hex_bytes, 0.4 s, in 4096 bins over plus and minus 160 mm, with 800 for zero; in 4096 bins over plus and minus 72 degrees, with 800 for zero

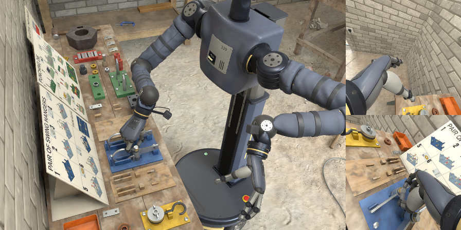R -116 966 820, -1 100 0, -60 0 -80, 7, tips 18 31 107, 18 61 108, 6 45 63, -10 42 56, -22 41 51. L 182 778 488, -73 61 -31, -49 -15 86, 96, tips 15 12 123, 21 -106 124, 4 -106 125, -13 -107 122, -28 -104 102. Base. Camera 1025, 2 69 72, 100 -3 0

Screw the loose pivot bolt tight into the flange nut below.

81A80780980080C3EAD547F37BF8007F384D7FD8007E68528077EB8238097E8840800800800800800800000800800800800800800800800800800800800800800800800800800
